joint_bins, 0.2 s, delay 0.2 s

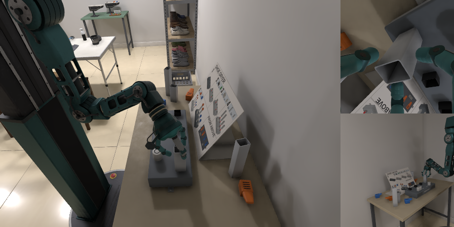R joints 0 -2 121 -31 -74 -129, 465 -59 164, 32 -2 -95, -61 76 -22, 54, tips 0 -35 152, 31 18 152, -31 18 152. Torso joints 740. Base. Camera 553 -496 689, -19 76 -62, 98 20 -6

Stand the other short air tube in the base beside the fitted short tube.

98 123 137 109 113 155 105 128 128 128 128 128 128 128 128 128 128 128 128 128
